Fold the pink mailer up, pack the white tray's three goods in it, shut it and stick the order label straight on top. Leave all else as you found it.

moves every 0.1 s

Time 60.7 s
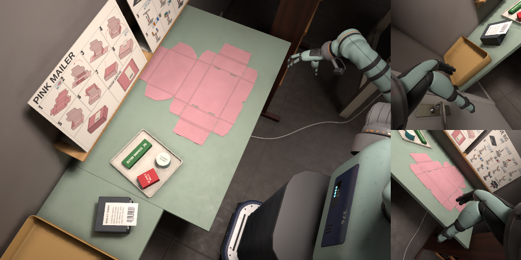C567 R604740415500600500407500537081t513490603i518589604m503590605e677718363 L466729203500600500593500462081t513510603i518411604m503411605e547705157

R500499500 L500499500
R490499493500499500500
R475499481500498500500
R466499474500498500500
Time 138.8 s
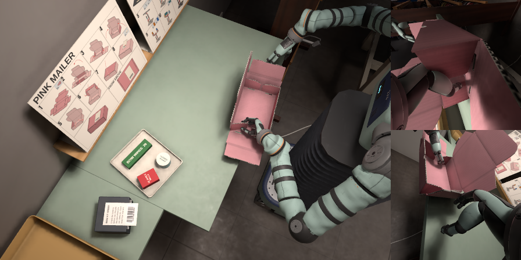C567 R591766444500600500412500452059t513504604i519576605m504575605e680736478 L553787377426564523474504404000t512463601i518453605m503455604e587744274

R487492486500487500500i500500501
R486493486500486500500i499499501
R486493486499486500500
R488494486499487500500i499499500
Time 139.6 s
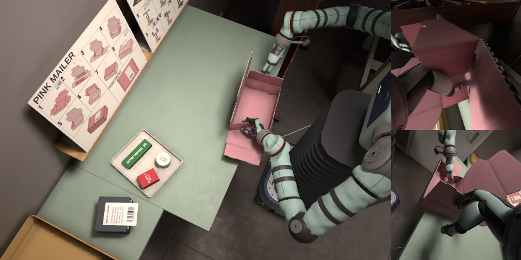C567 R581763431500600500437500423058t513504604i518575606m503574605e662734475 L553787377427564523474504404000t512463601i518453605m504454604e587744274

R491504482500486500500
R490509482500485500500t500502500i499500500
R491513485500485500500t500507500i500498500m500498500e482508485
R493515489500486500500t500512500i500497500m500496500
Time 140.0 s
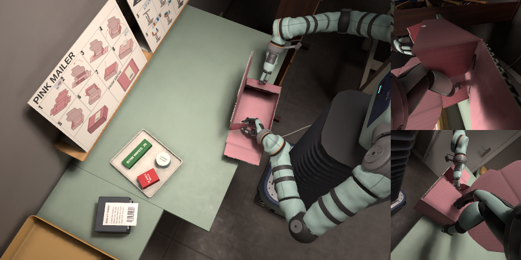C567 R577768425500600499456499410051t513508605i517571606m503572605e653736470 L553787377427564523474504404000t512463601i518453605m504454604e587744274

R495517493501488500500t500501500i501501500m500499500
R497519496501491500500t500498500i501500500m500499500
R499519499500494500500t500496500
R500517501502497501500t500502500i500499500
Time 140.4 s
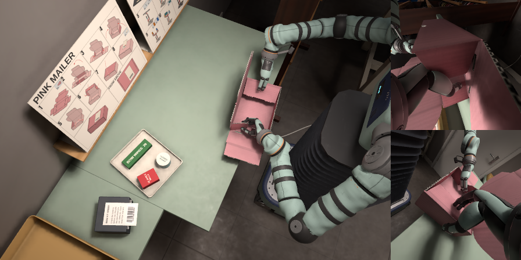C567 R576776423500600499467500406049t513509605i518570606m503570605e650738466 L553787377427564523474504404000t512463601i518453605m504454604e587744274

R499514503505499504500t500509499i500495499m500498500
R499512503507500505500t501517498i499490499m500495500
R499510503509500506500t500508499i500495500m500497500
R499509504510500507500t500501500i500499500m500500501
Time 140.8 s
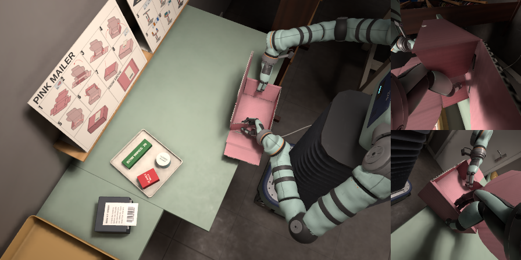C567 R575780424492599510468507406033t513521603i518566605m503567605e651741465 L553787377427564523474504404000t512463601i518453605m504454604e587744274

R499508503510499507500t500496500m500501500
R500507503510499507500t500497501m500501500
R501505502510499507500t500503500i500493500m500496500
R502504502509499507500
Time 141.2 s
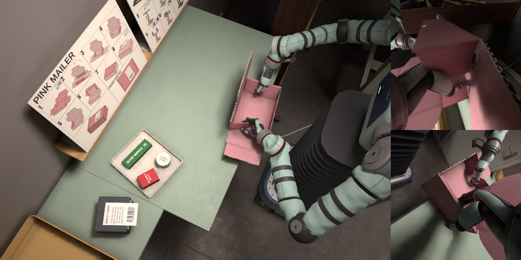C567 R574783425481595524468517407036t513519604i518568605m503567605e654743464 L553787377427564523474504404000t512463601i518453605m504454604e587744274

R502505503508499507500
R502505505506499507500
R503504507504499506500
R503503508503499504500i500493500
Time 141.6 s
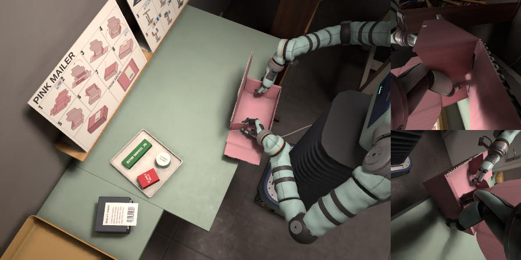C567 R575783425471591529468520407034t513521604i518568605m503567605e658745464 L553787377427564523474505404000t513462601i518453605m504454604e587744274

R502503508
R501503508
R500503507
R500503507
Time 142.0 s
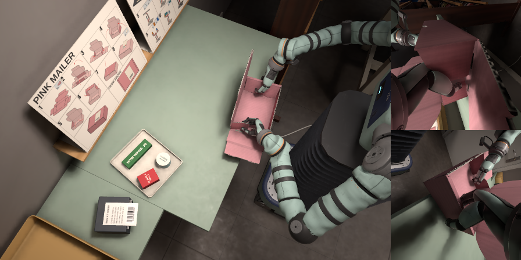C567 R575783426470591529469520407034t513521604i517568605m503567605e659745464 L554787377427564523474504404000t512462601i518453605m504454604e587744274

hold
hold
hold
hold
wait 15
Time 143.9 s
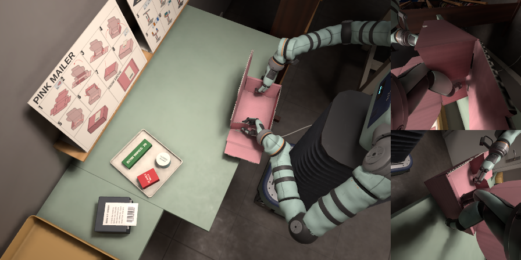C567 R575783427470591529469520407034t513521604i518568605m503567605e659745464 L554787377427564523474504404000t512462601i518453605m504453604e587744274

Lt502482491m500504498
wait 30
R500502505
R500501505
R500500505
hold
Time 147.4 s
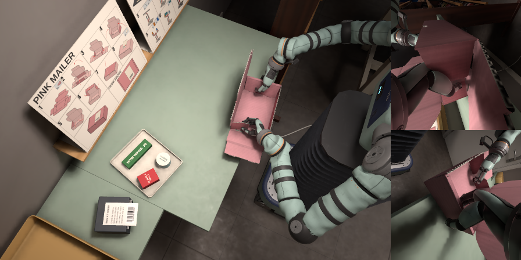C567 R575783427470591530469520407034t513521604i518568605m503566605e658745465 L554787377427564523474504404000t512462601i518453605m504453604e587744274

hold
Rm500497499
hold
hold
R500499501500500500500
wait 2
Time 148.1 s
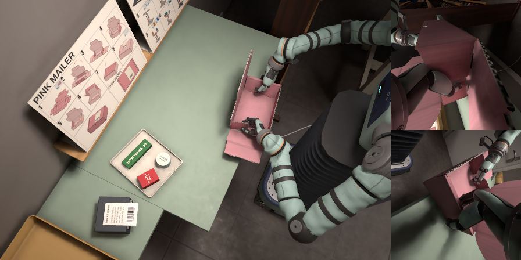C567 R575783427470591529469520407032t513522604i518567605m503565605e658745465 L554787377427564523474504404000t512462601i518453605m504453604e587744274

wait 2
R500499500500500500500
hold
Rt500502500i500493499m500497500
hold
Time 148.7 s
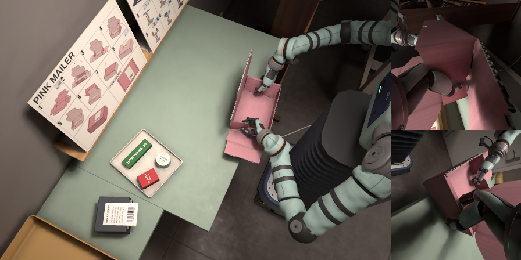C567 R574783427470591529469520407031t513522604i518566605m503564605e658745464 L554787377427564523474504404000t512462601i518453605m504453604e587744274

R500499500
hold
Rt500502500i499493500m500498500
Rm500498500
hold
Rt500498500i500496499m501500500
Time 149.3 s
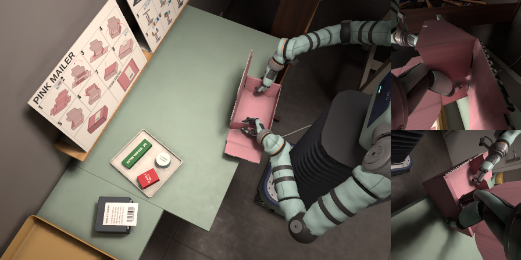C567 R574783426470591529469520407025t513525604i517564606m503561605e658745464 L554787377427564523474504404000t512462601i518453605m504453604e587744274

R501499502t499492500i500499499m500502500
Rt499489501i500502500m500504500
Rt500490501
Rm500503500
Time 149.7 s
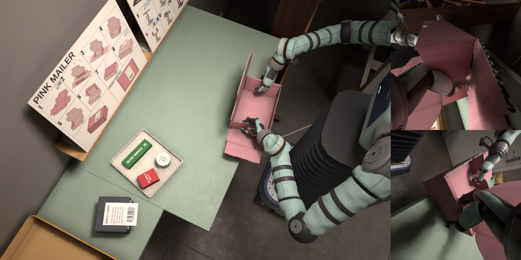C567 R574783427470591529469520407038t512515604i518567606m503565605e658745464 L554787377427564523474504404000t512462601i518453605m504453604e587744274

Rm500501500
Rt500499500
R500499500
Ri500498499
hold
Ri500497499
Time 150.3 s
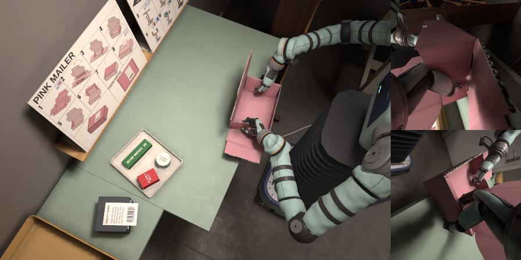C567 R574783427470591529469520407041t513513605i518567605m503566605e658745464 L554787377427564523474504404000t512462601i518453605m504453604e587744274

R503503498501502500500
R505505497501504500500t500503500i500499500m500497500
R503503498t500505500i500501501m500495500
Rt500505500
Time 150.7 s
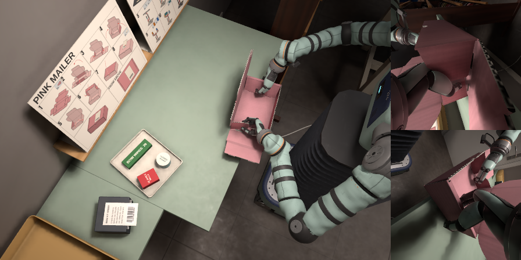C567 R576784426471591531466520408037t513516605i517567605m503564605e659746464 L554787377427564523474504404000t512462601i518453605m504453604e587744274

Rt500505500m500501500
Rt500504500
Rt500504500
Rt500504500
Rt500504500
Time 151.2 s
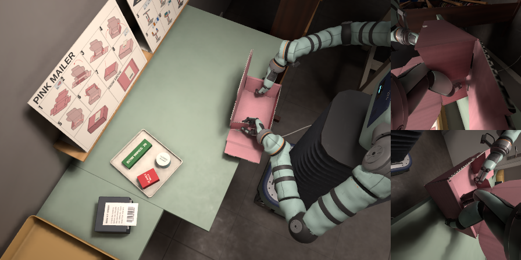C567 R576784426471591531466521408033t513522605i517568606m503565605e659746464 L554787377427564523474504404000t512462601i518453605m504453604e587744274

Rt500504500
Rt500504500
Rt499504500
Rt499504500
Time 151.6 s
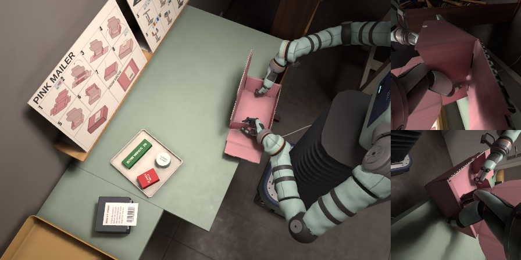C567 R576784426471591531466521408028t513526605i517568606m503565605e659746464 L554787377427564523474504404000t512462601i518453605m504453604e587744274

Rt500504500
Rt500504500
Rt500504500 Lt501482491m500504499
Rt500504500
Rt500504498i500497499m500498499
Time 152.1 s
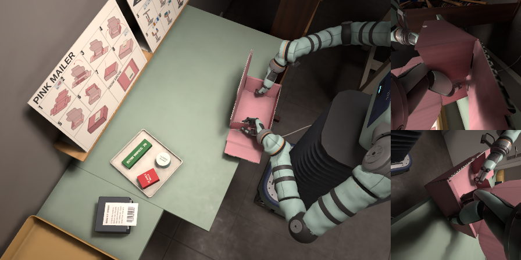C567 R576784426471591531466521408024t513531605i517568606m503566605e659746464 L554787377427564523474504404000t512462601i518453605m504453604e587744274

Rt502515494i500489499m500494499
Rt503524488i500482497m500491498
Rt503526486i500481496m500490497
Rt503526487i500481496m501489498
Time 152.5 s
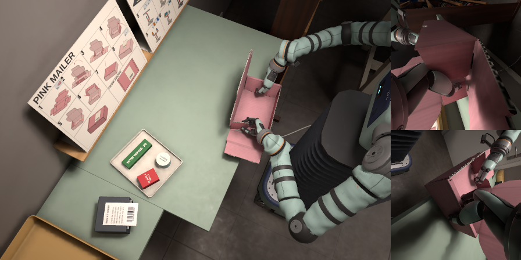C567 R576785426471591531466520408018t513533604i518564605m503563604e659746464 L554787377427564523474504404000t512462601i518453605m504453604e587744274

Rt503526487
R500498499i499485496m500492498
Ri499487497m500494498
R500497498t503524488i499486496m500493498
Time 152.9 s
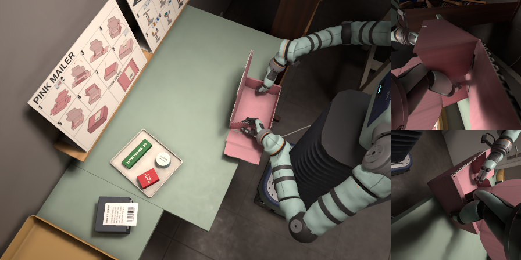C567 R576785427471591531466521408005t514540602i517557604m504557604e659746464 L553787377427564523474504404000t511463601i518453605m504454604e587744274

hold
Ri500488497
R500498497t502520489m500494498
hold
R500499498500500501500t501518491i500490497m500495498
R501501498499499507500t501513494i500493498m500497499
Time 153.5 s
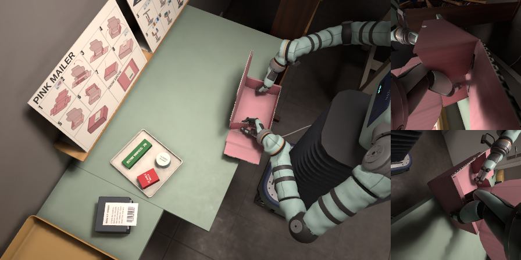C567 R576784427469590531466520408005t514540602i518557604m503557604e660746464 L553787377427564523474504404000t511463601i518453605m504454604e587744274

R502503499498498513500t500510496i500496499m500498500
R503505500498498516500t500508497i500498500m500499500
R503507500498498516500t500506498i500499500
R502507500498499514500t501505498i500499500m500499499
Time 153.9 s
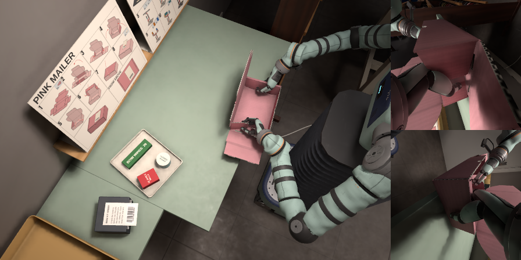C567 R576786427449582527465509407006t511539603i518558605m503558604e671751462 L553787377427564523474504404000t511463601i518453605m504453604e587744274

R501506500498499512500m500498499
R501506500498499511500t502505499
R502508501498500510500
R502510502500499508500t501507498m500500501
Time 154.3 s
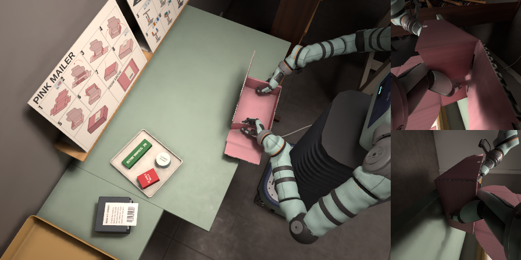C567 R576786426439575524463501407008t512536604i518557604m503557604e677753460 L554787376426564523474505404000t511462601i518453605m504453604e587744274

hold
R501511502501498504500
R501511503501498505500 Lt503483491
R501511503
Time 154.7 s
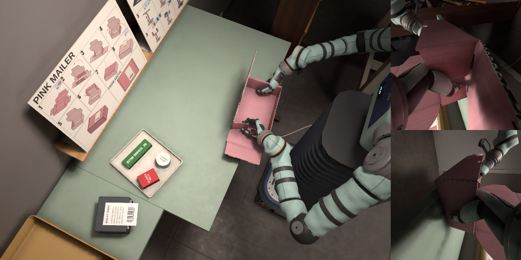C567 R576786426439575525463500407008t511537604i518557604m503557605e678754460 L554787376426563523474505404000t511462601i518453605m504453604e587744274

Rt502507497
hold
hold
Ri500501500 L499500502
hold
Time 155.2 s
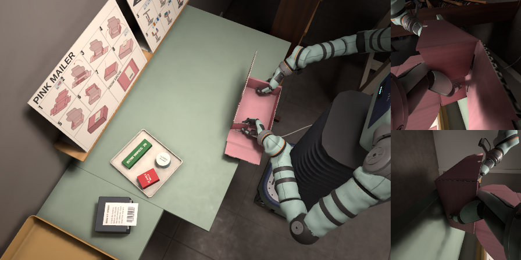C567 R576787426439575525463500407008t511536604i518557604m503557605e678754460 L554787376426563523474505404000t512462601i518453605m504453604e587744274

R501511503 L499500502500500500500
hold
L500499502
hold
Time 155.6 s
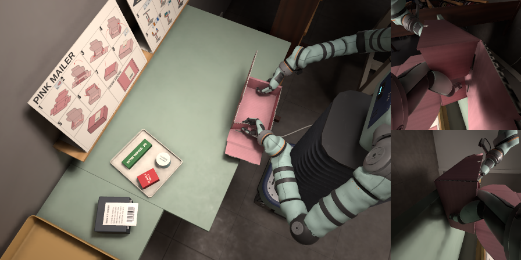C567 R576787426439575525463500407009t511536604i518558604m503557605e678754460 L554786376426563524474505404000t512462601i518453605m504453604e588744274

hold
L499501502
Lt502484492
Rt502505498i500499500 Lt501492497i499508497m500502499
Rt502497500m500499500 Lt500501500i500499500m500499500
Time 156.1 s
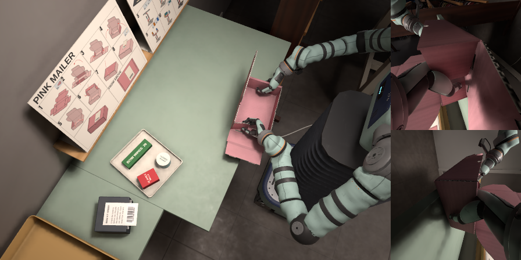C567 R576787426439575525463500407009t511536604i518557604m503557605e678754460 L554786376426563524474505404000t512463601i518452605m504453605e588745274

Rt502489501i500498501
Rt502488501 Lt500502500i500499500m500498500
Rt501489501 Lt500502500i500499500m500498500
Rt500495500 Lt500502500i500498500m500497500
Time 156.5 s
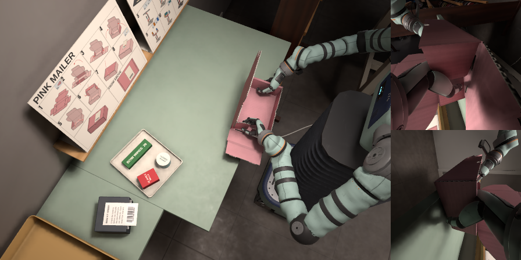C567 R577787425438575524464500407020t513524605i518556605m503556605e679754460 L554786376426563523474505404003t512466601i518450605m504451605e588744274

Lm500498500
Li500499500m500499500
R498508505t500497500i500503500m500502501 L498488502499500500500t501509501i500494500m500494500
R498505505t500499500i500501500m500500501 L498469501t501511502i500495500
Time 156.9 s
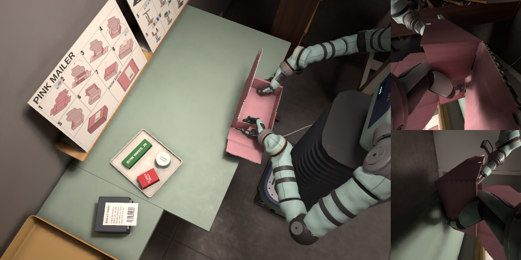C567 R577787426438574524464500407022t513522605i518557605m503557605e679754460 L554782376426563523474504404012t512470602i518446605m504447605e586743273

R498502504500499499500t500496500i500504500m500503500 L498457502500499499500t501512502i500494500m500494500
R498502502498500491500t500499500i500501500m500501500 L499454501500498497500t500509502i500494500m500494501
R497502499497500486500t500496500i500504500m500504500 L501464491500495493500t500507501i500495500m500494500
R498500498496500484500t500499500i500500499m500501500 L503479476500491488500i500496500m500495500
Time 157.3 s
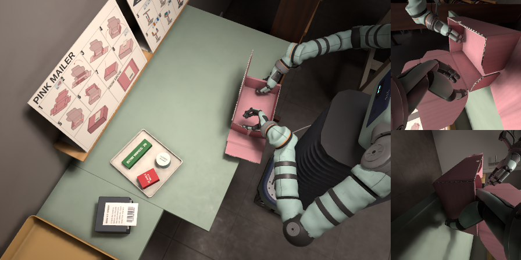C567 R576788426451585521464502407028t513519605i518560605m503560605e673751463 L553766374430569519480506402030t512481604i518439605m504439605e580735271

R499497498495500484500t500496500i500503500m500504500 L504489465501490486500t500505500i500496500m500496500
R499497497495500483500t500499500i500500501m500500499 L505495460501489485500t500502500
R498498497495501482500t500496500i500504500m500504500 L505498459501489485500t500505500i500495500m500496500
R498499498495501482500t500499500i500501500m501500500 L504499460501489485500t500501500i500498500m500498500
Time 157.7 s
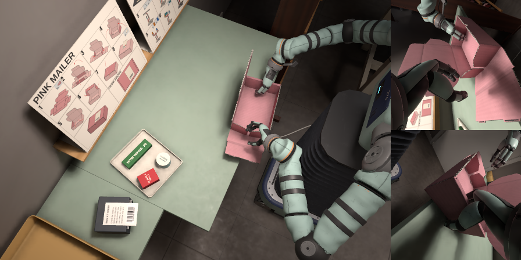C567 R576788425476596514464505407033t513517605i518562605m503562605e662745466 L556765356446583510498510401038t512485604i518435605m504435605e584724258

R498499499495500482500t500496500i500504500m500504501 L504499460501488485500t500506500i500495500m500495500
R498499499495500482500t500499500i500501500m500500501 L504499459501488485500t500501500i499500500m500499500
R499499499496501485500t500497500i500503500m500503500 L504499459500489485500t500506500i500495500m500495500
R499499498497501490500t500501500i500499500m500500499 L504499459500489485500t500501500i499500500m500499500
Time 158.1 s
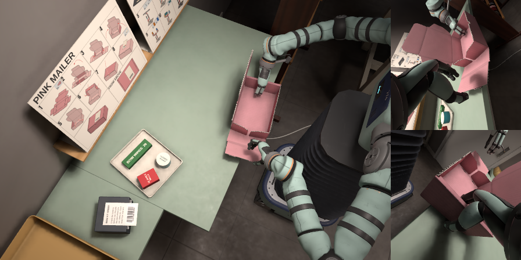C567 R575788424500600508465507407037t513515605i518564605m504564606e651740466 L558765337465594503518510402046t512489604i518431605m504431605e590707246

R499499497498500495500t500497500i500502500m500503499 L504501463501489485500t500505500i500495500m500495500
R500500497t500499500i500500499m499500500 L504504470501489486500t501500500i500500499m500500501
R500500497t500497500i500503500m500502500 L502511478500490487500t500505500i500496500m500496500
R500500497i500502500 L501520486500491488500t501500500i501500500m500501500
